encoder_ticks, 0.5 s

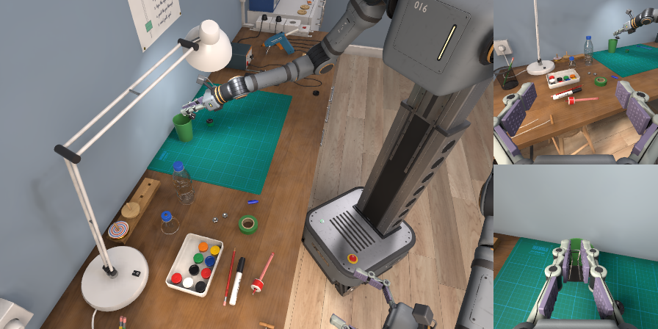R joints 9 24 78 -21 -39 -128, 631 -490 156, 73 -50 -47, -57 -82 1, 14. L joints 36 33 27 112 -94 67, 588 333 225, 43 -90 -7, -90 -42 -4, 106. Torso joints 791. Camera 861 439 886, -30 -59 -75, -88 48 -2
2152,2322,2941,1813,1604,593,14,2457,2418,2356,3322,983,2814,106,791

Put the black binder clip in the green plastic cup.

2235,2303,2811,1719,1662,662,0,2455,2419,2358,3324,982,2815,106,791
